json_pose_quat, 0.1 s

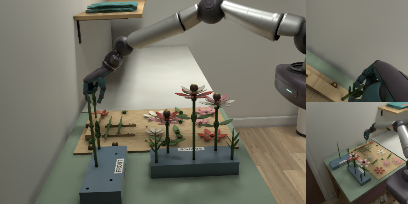R 802 -183 104, 6 9 -99, 100 3 6, 10, tips 15 29 124, 15 65 126, 6 43 74, -10 40 66, -21 39 59. Base. Camera 572 1075 532, 0 -94 -33, -100 1 -4
{"arm": {"position": [0.802, -0.183, 0.104], "rotation": [0.011, -0.694, -0.718, -0.052], "gripper": 0.010, "thumb": [0.015, 0.029, 0.124], "index": [0.015, 0.065, 0.126], "middle": [0.006, 0.043, 0.074], "ring": [-0.010, 0.040, 0.066], "little": [-0.021, 0.039, 0.059]}, "base": [0.000, 0.000, 0.000]}

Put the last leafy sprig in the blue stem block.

{"arm": {"gripper": 0.004, "thumb": [0.015, 0.032, 0.124], "index": [0.016, 0.059, 0.126], "middle": [0.006, 0.043, 0.073]}}
